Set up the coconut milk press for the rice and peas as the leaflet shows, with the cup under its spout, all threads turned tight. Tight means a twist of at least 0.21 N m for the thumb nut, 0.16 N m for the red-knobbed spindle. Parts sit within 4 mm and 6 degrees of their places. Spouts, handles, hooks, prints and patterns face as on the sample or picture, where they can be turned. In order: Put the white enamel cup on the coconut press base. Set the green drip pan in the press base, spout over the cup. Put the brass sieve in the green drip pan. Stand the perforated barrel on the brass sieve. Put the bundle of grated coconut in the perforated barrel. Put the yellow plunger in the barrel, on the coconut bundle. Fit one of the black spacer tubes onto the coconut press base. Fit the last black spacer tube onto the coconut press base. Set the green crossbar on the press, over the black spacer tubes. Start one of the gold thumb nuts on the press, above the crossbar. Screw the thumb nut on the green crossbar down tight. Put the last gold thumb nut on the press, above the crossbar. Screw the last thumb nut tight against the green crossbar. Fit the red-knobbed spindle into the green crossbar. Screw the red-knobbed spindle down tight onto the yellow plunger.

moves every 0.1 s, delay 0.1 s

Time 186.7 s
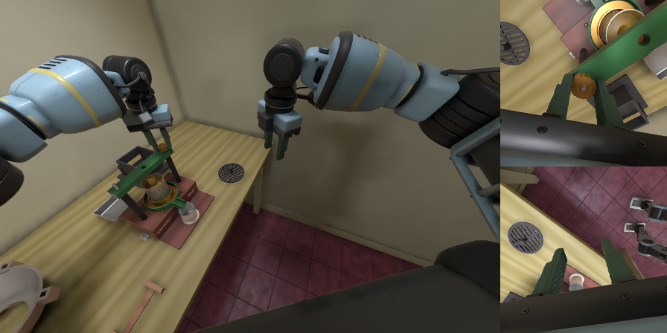C545 R514571338500600501549501413046e584526308 L428581354500600499401500484029e406531281 E488545

L500500500500523500500
L500500500500506500500
hold
hold
L500500500500500500511
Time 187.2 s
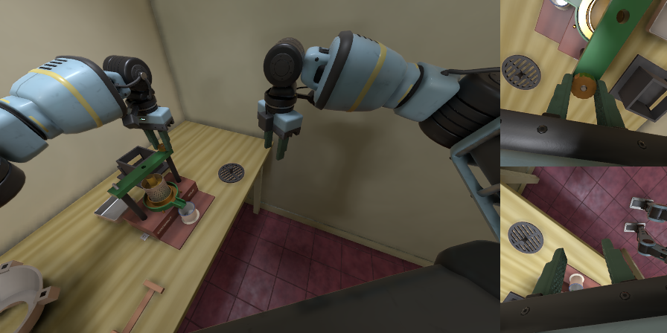C545 R514571338500600501549501413046e584526308 L428581354500600499401500515029e406531281 E488545

hold
hold
hold
L500500500500489500500
L500500500500467500500
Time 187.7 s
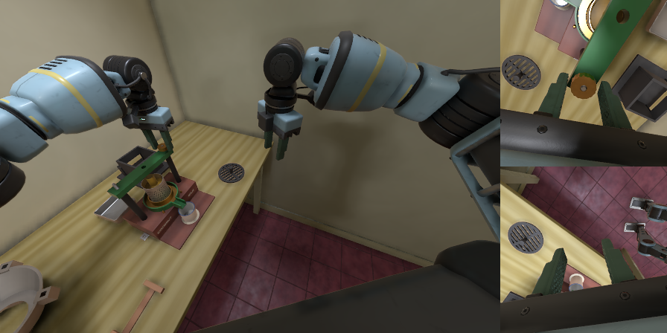C545 R514571338500600501549501413046e584526308 L428581354500600499401500513040e406531281 E488545

L499500500500450500500
L499500500500445500500
L500500500500444500500
L500500500501444500500
L500500500501444500500
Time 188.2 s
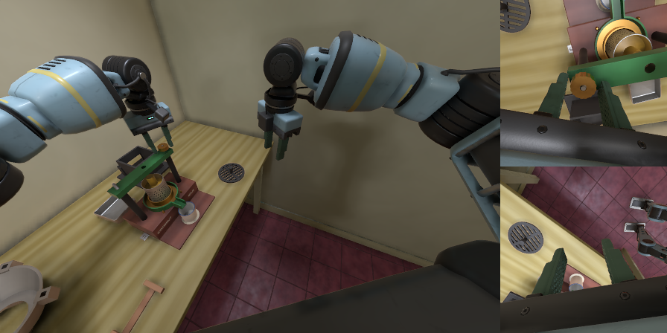C545 R514571338500600501549501413046e584526308 L428581354500600500432500427040e406531281 E488545

L500500500500444500500
L500500500500444500500
L500500500500445500500
L500500500500445500500
L500500500500444500500e500496498
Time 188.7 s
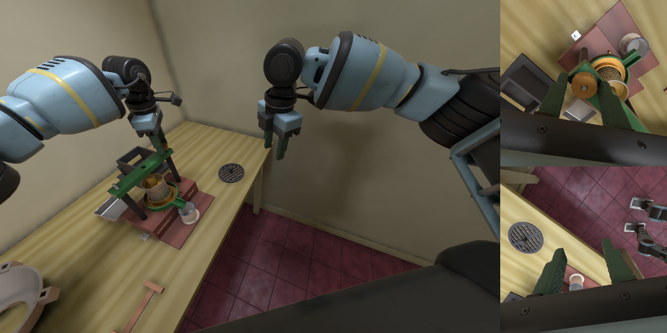C545 R514571338500600501549501413046e584526308 L428581355500600501531501405040e405531280 E488545

L500500499500444500500
L500499500500444500500
L500500500500444500500
L501500500501445500500
L500500500501445500500
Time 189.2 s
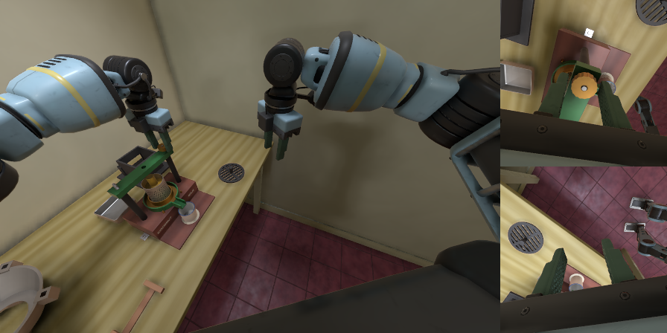C545 R514571338500600501549501413046e584526308 L428581354499600500598501481040e406530281 E488545

L500500500500443500500
L500500500500442500500
L501500500500442500500
L500500500500441500500
L500500500500441500500
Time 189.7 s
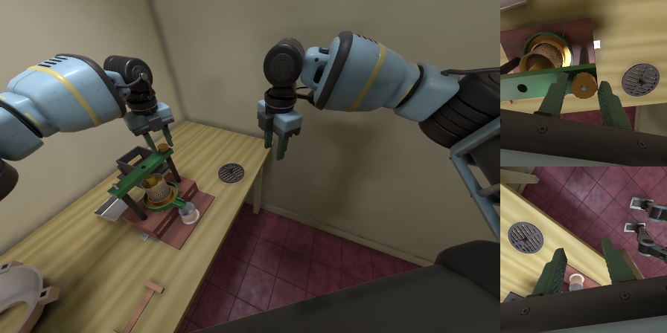C545 R514571338500600501549501413046e584526308 L428581354499600500562501579040e406529281 E488545

L500500500500442500500e502494500
L500500500500442500500
L500499500500441500500
L500500500500441500500
L500500501500442500480
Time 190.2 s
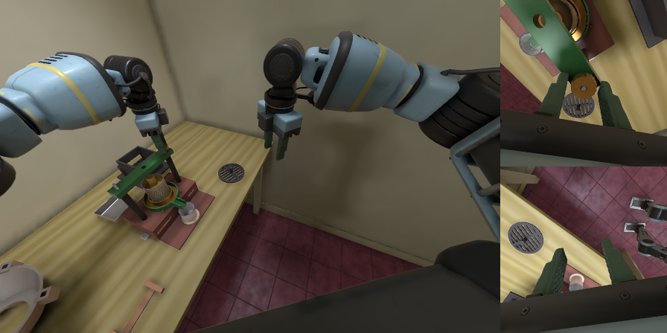C545 R514571338500600501549501413046e584526309 L428581354499600499456501590040e407528281 E488545

L500500500500457500500
L500500500500481500500
hold
hold
L500500500500516500500
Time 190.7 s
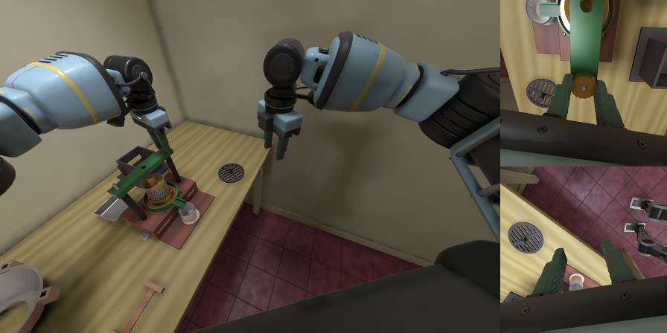C545 R514571338500600501549501413046e584526309 L428581355500600499418500557028e407527281 E488545

L500500500500540500500
L500500500500554500500
L500500500500558500500
L500500500500559500500
L500500500500559500500
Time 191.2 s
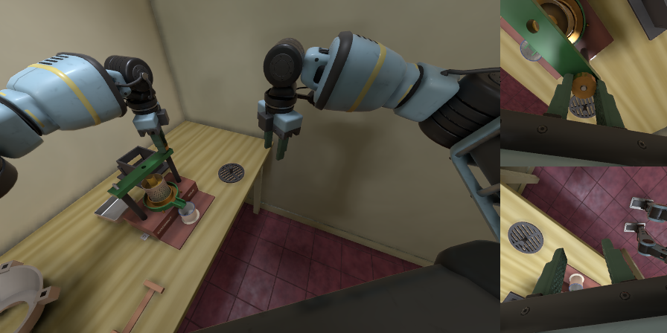C545 R514571338500600501549501413046e584526309 L429581355499600499488501599028e407528281 E488545

L499500500500559500500
L499500500500559500500
L499500500500558500500
L499500500500558500500
L499500500500558500500
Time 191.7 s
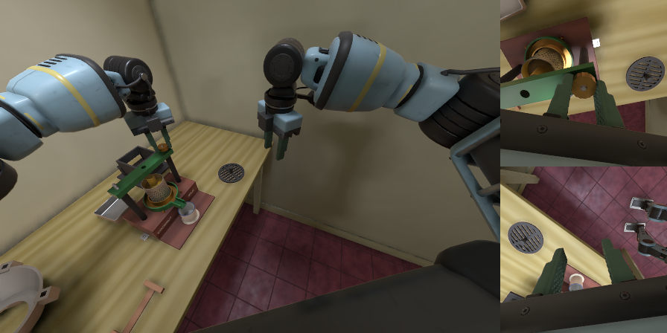C545 R514571338500600501549501413046e584526309 L428581354499600500584501554028e406529281 E488545

L499500500500557500500
L499500500500556500500
L499500500500556500500
L499500500500556500500
L499500500500556501500
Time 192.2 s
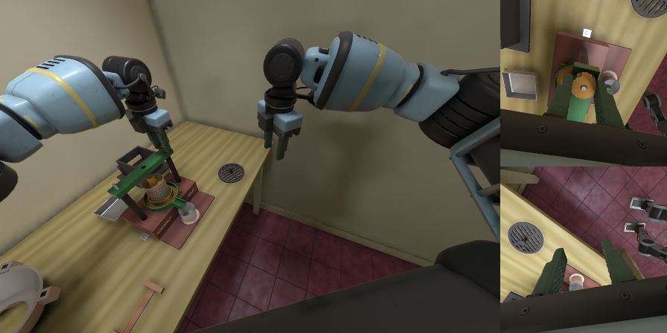C545 R514571338500600501549501413046e584526308 L428581354500600501587501451028e405530280 E488545

L499500500500556501500
L499500500500556500500
L499500500500552501500
L500500500500537501500
L500500500500524500500
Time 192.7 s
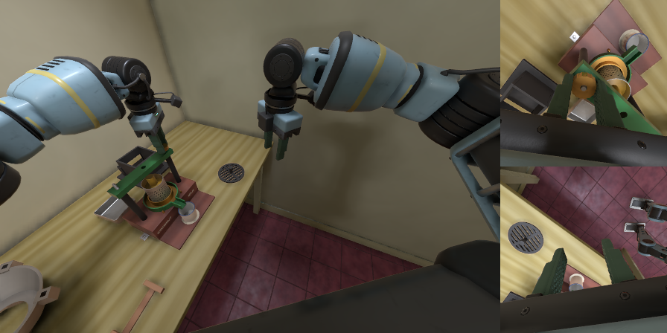C545 R514571338500600501549501413046e584526308 L428581354500600500506500400028e405531280 E488545

L500500500500520500500
L499500500500519500500
L500500500500519500500
L500500500500521500500
L500500500500534500500
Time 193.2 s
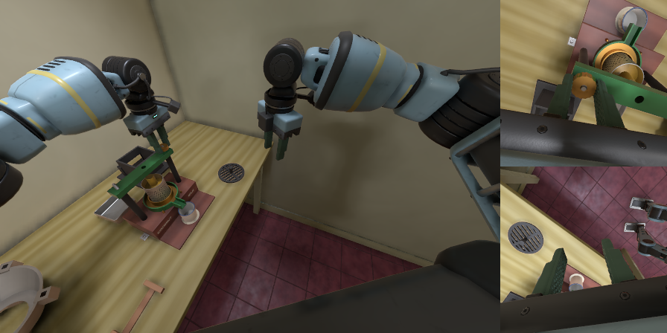C545 R514571338500600501549501413046e584526308 L428581355501600500467500405028e405532281 E488545

L500500500500548500500
L500500500500554500500
L500500500500556500500
L500500500500556500500
L500500500500555500500
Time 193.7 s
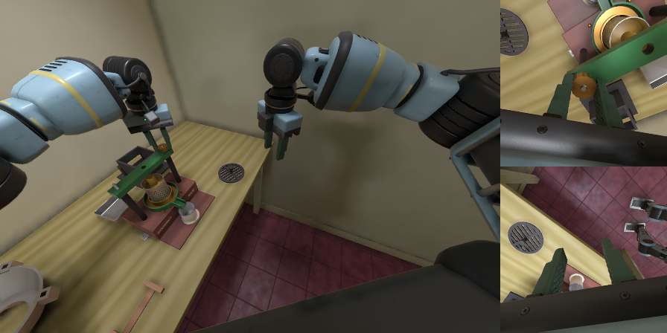C545 R514571338500600501549501413046e584526308 L428581355500600499405500470028e406532281 E488545

L500500500500539500500
L500500500500516500500
hold
hold
L500500500500500500512
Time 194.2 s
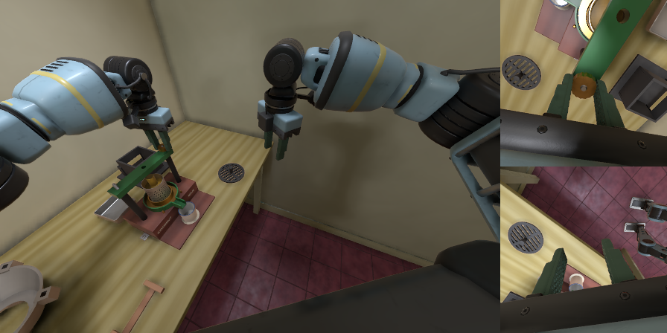C545 R514571338500600501549501413046e584526309 L428581355500600499401500515028e407532281 E488545

hold
hold
hold
L500500500500493500500
L500500500500472500500e500496500
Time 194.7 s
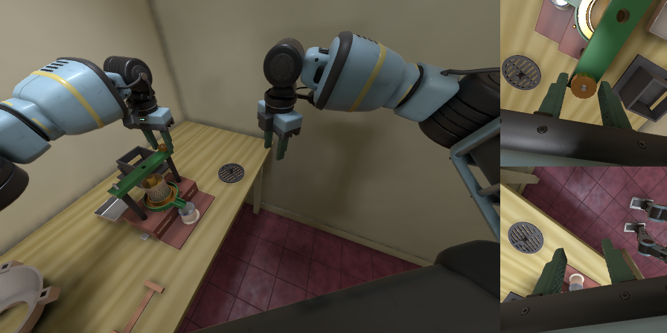C545 R514571338500600501549501413046e584526309 L428581355500600499401500514040e407532281 E488545

L499500500500453500500
L499500500501445500500
L500501500500444500500
L500500500500444500500
L500500500500444500500
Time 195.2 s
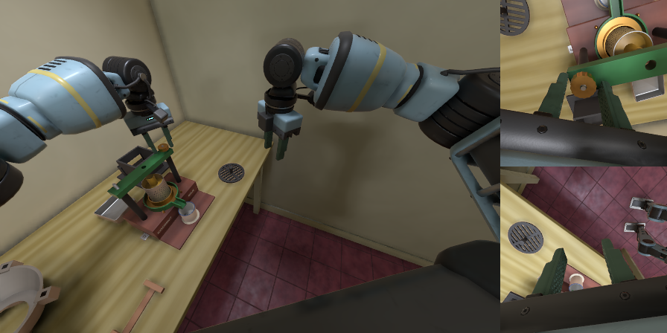C545 R514571338500600501549501413046e584526309 L428581355500600500428500430040e406531281 E488545

L500500500500444500500
L500500500500444500500
L500500500500444500500
L500500499500444500500
L500500499501444500500
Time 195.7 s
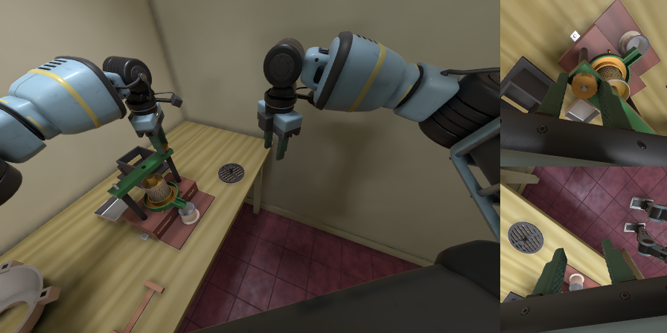C545 R514571338500600501549501413046e584526309 L428581355500600500527500404040e406531281 E488545

L500500500501444500500
L500500500500445500500
L500500500500445500500e502495501
L500500500500444500500
L501499500500444500500
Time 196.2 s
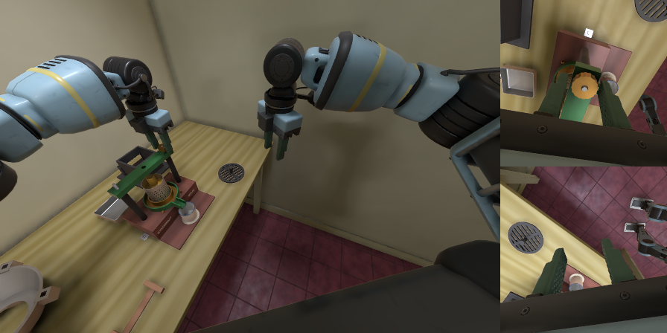C545 R514571338500600501549500413046e584526308 L428581354499600500597501477040e405530280 E488545

L501500500500443500500
L500500500500442500500
L500500500500442500500
L500500500500442500500
L500500500500441500500
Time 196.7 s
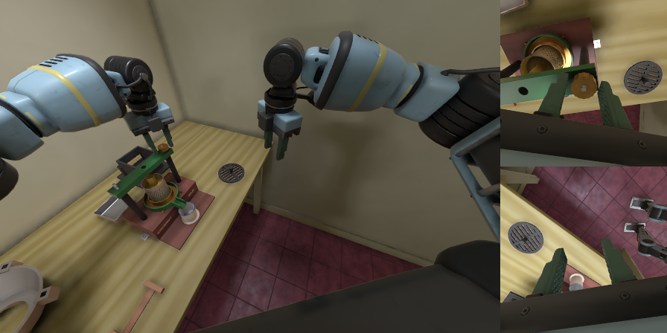C545 R514571338500600501549501413046e584526308 L428581354499600499565501576040e406529281 E488545

L500500500501441500500
L500500500501441500500
L500500500500441500500
L500500500500442500500
L500500500500442500500
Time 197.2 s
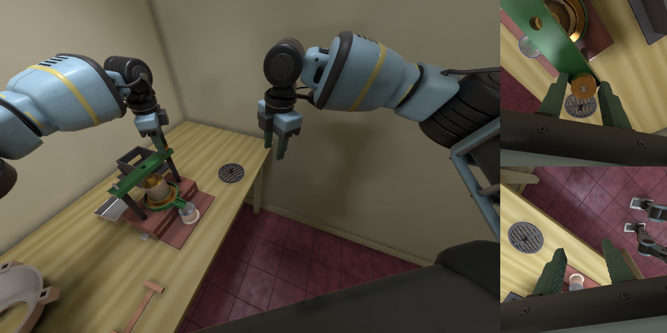C545 R514571338500600501549501413046e584526309 L428581354499600499460500592040e406529281 E488545

L500500500500452499480
L500500500500476499500
L500500500500494500500
L500500500
L500500500500511500500
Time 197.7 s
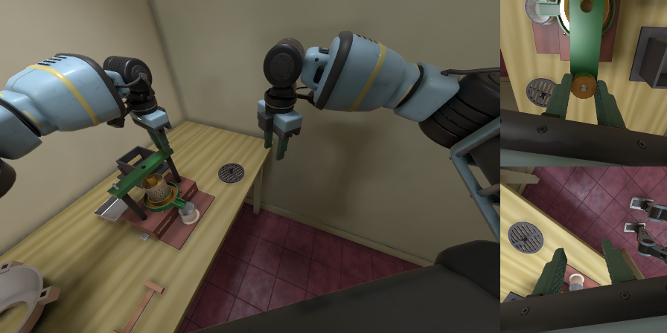C545 R514571338500600501549501413046e584526308 L428581354500600500418500557030e406529281 E488545

L500500500500535500500
L500500500500553500500
L500500500500558501500
L500500500500558501500e501497500
L500500500500559501500
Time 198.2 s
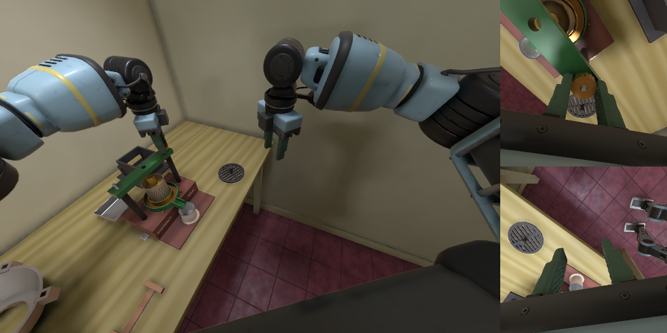C545 R514571338500600501549501413046e584526308 L428581354500600499484501599030e406529281 E488545

L500500500500559500500
L500500500500559500500
L499500500500558500500
L499500500500558500500
L499500500500558500500
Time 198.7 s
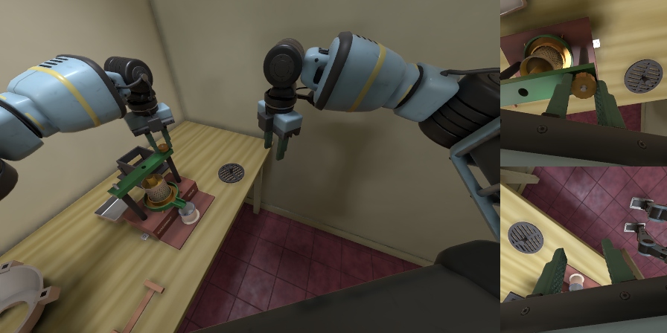C545 R514571338500600501549501413046e584526309 L428581354499600500582501558030e406529281 E488545

L499500500500557500500
L499500500500557500500
L499500500500556500500
L499500500500556500500
L500500500500498500500
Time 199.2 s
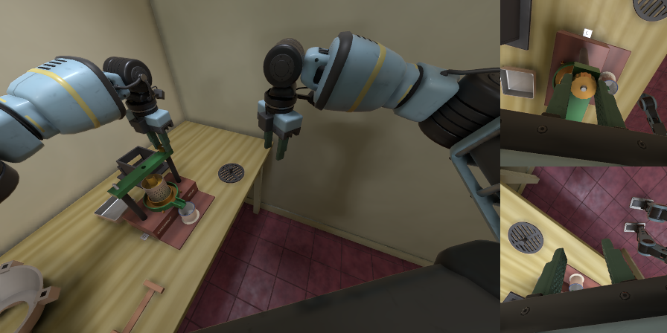C545 R514571338500600501549501413046e584526309 L428581354500600500590500456030e405530281 E488545

hold
hold
hold
hold
L500500500500516500500
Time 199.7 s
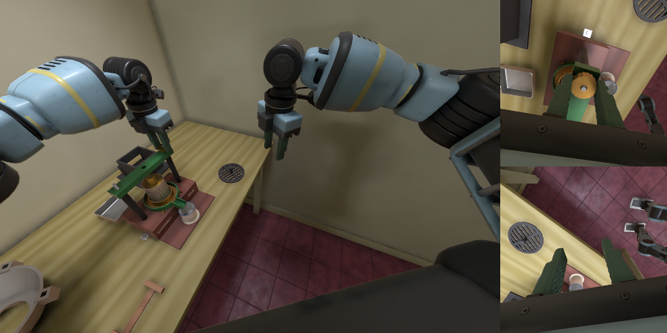C545 R514571338500600501549501413046e584526309 L428581354500600500594500467029e405531281 E488545

L500500500500530500500
L500500500500522500500
hold
hold
L500500500500501500490
